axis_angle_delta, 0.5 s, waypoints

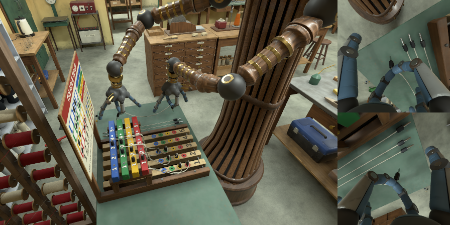R 696 -418 109, 6 -3 -100, -17 -99 2, 0, tips 0 -7 165, 118 0 176, 0 8 165, -130 0 171. L 400 -285 85, 4 -3 -100, 17 99 -2, 0, tips 0 7 164, 120 0 176, 0 -8 163, -122 0 175. Base. Camera 1078 470 853, -51 -58 -63, -75 66 -1

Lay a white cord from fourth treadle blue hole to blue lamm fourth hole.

right position: -2.5 0.1 6.5; rotation: -0.18 -0.19 0.96 10.6; thumb: 0.0 1.5 -1.4; index: -0.2 0.0 0.1; middle: 0.0 -2.2 -1.9; ring: 0.0 0.0 0.0
left position: -0.8 0.5 3.7; rotation: -0.16 -0.26 0.95 10.8; thumb: 0.0 -1.4 -1.2; index: -0.3 0.0 0.1; middle: 0.0 2.0 -1.7; ring: 0.3 0.0 0.2
base: 0.0 0.0 0.0
